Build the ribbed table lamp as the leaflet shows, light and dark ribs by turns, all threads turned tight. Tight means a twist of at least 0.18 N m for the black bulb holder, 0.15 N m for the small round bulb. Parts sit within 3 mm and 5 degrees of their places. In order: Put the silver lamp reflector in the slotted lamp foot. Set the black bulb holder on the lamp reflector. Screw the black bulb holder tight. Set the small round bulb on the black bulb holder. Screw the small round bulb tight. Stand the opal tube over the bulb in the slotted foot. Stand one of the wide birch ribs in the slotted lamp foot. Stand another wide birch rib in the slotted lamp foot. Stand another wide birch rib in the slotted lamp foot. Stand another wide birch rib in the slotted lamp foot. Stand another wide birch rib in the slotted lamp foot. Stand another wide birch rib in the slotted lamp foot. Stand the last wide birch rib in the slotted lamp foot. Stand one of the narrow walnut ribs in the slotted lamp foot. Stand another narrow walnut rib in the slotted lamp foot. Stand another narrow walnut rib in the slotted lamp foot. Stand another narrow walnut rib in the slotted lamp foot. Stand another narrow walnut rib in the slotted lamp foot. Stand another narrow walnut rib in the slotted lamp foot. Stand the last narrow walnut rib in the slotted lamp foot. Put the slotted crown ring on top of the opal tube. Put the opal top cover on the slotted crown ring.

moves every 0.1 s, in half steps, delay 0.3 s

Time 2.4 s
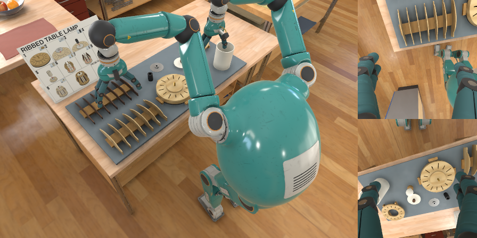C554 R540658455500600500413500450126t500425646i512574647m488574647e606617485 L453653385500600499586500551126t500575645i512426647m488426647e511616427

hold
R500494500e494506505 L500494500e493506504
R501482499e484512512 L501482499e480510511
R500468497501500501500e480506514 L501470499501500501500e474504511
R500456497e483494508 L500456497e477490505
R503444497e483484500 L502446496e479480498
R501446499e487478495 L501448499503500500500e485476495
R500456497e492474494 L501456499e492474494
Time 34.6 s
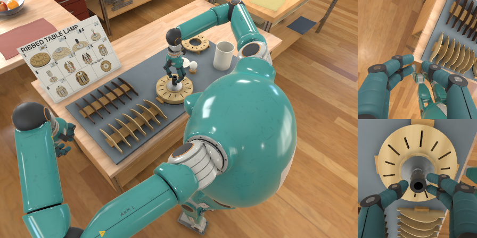C554 R502709466501600500590499457030t500476645i512524646m488523646e567636496 L416664342491596527541479589013t500515646i512486647m488486647e449634263

R500498500500440500500t500505500i500496500m500496500
hold
Rt500505500i500496500m500496500
Rt500505500i500496500m500496500
Rt500502500i500496500m500499500
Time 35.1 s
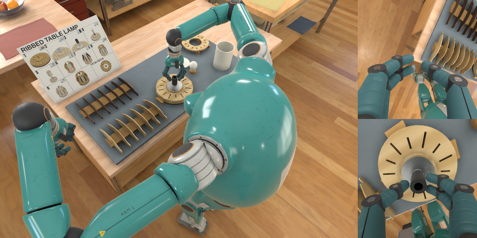C554 R502709466501600501594499534024t500479645i512521646m488520646e567636496 L416664342492596527541479589013t500515646i512486647m488486647e449634263

Rt500499500i500499500m500501500
R500502500500508500500t500505498i500497499m500496499
R500502500500548500500t500510496i500494498m500492498
R500500500500588500500t500508497i500496498m500494498
R502500501500606500500t500506498i500496499e500496500
R502500501500610500500t500507498i500495499
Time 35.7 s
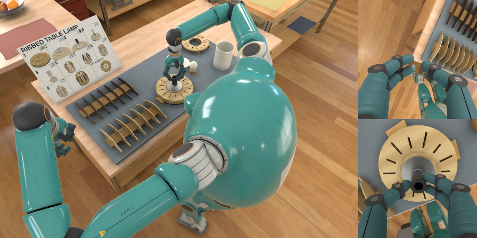C554 R502709466501600501596499526019t500482645i512518646m488519646e567636496 L416664342492596527541479589013t500515646i512486647m488486647e449634263

R502500501498610499500t500509497i500495498m500495498
R502500501498610499500t500510496i500494498m500494498
R500500500499610497500t500512496i500493498m500493498
R501500498499610497500t500513495i500492497m500492497
R503500499500608500500e504496499
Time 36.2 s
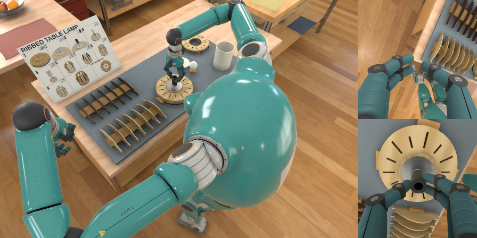C554 R502709466501600499566499425018t500482645i512517646m488518646e568637496 L416664343492596527541479589013t500515646i512486647m488486647e449634263

R501500498500608500500
R501500498498610499500
R501500498498610499500
R501500496500610500500
R499500496500610500500e502496501
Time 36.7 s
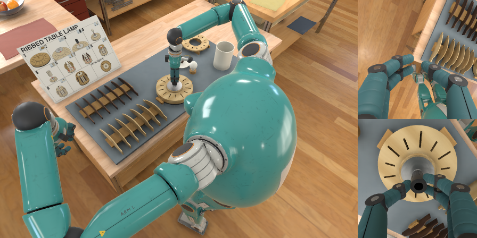C554 R503709467500600499468499405017t500483645i512517646m488517646e569637496 L416664343492596527541479589013t500515646i512486647m488486647e449634263

R499500497498610499500
R499500497498610499500
R499500497500610500500
R497500497500608500500
R497500497500608500500
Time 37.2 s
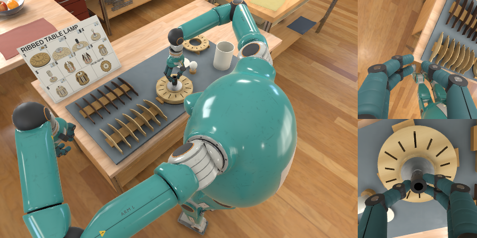C554 R503709466499600499405499470017t500483645i512517646m488517646e570637496 L416664343492596527541479589013t500515646i512486647m488486647e449634263

R497500497500610500500e497498501
R496500499500610500500
R496500499500610500500
R496500499500610500500
R496500499499610502500
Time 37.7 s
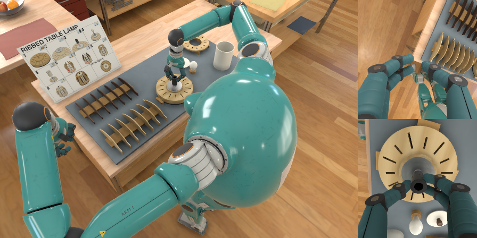C554 R503709466499600501426499568017t500483645i512517646m488517646e569638497 L416664343492596527541479589013t500515646i512486647m488486647e449634263

R497500501500610500500
R497500501500610500500e496500501
R497500501500610500500
R497500501500602500500t500509496i500494498m500494498
R499500502500562500500t500503499i500498499m500498499
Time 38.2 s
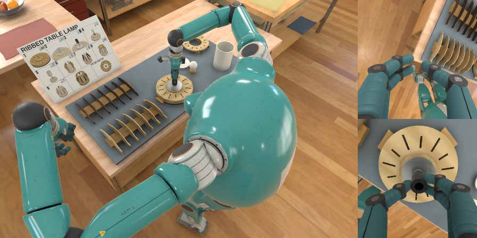C554 R502709465500600501532499595017t500483645i512518646m488518646e568640496 L416664342492596527541479589013t500515646i512486647m488486647e449634263

Rt500499500i500501500m500501500
R500500500500500500500t500498500i500502500m500502500
R500500500500488500500t500497500i500503500m500503500
R500500500500448500500t500497500i500504500m500504500
R502500501500404500500t500497500
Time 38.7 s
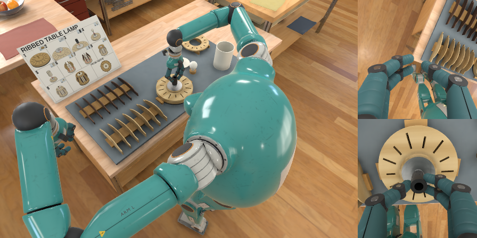C554 R502709466500600502572499569019t500482645i512519646m488519646e568640497 L416664342492596527541479589013t500515646i512486647m488486647e449634263

R502500501500386500500i500501500e504490499
R503500499500384500500t500497500i500501500
R500498500501384503500
R502502501500382500500
R501500503500382500500t500499500
